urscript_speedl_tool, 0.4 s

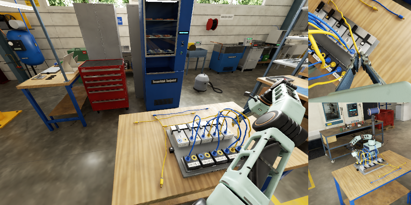R 525 512 564, -35 92 18, 46 0 89, 9. Base. Head -12 33. Camera 669, 0 55 83, 100 0 0

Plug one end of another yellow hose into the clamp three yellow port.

speedl(in_tool([-0.036, -0.037, 0.045, -0.15, 0.54, 0.26]), a=5)
rq_move(255)
set_base([0.000, 0.000, 0.000])
set_head([0.00, 0.00])
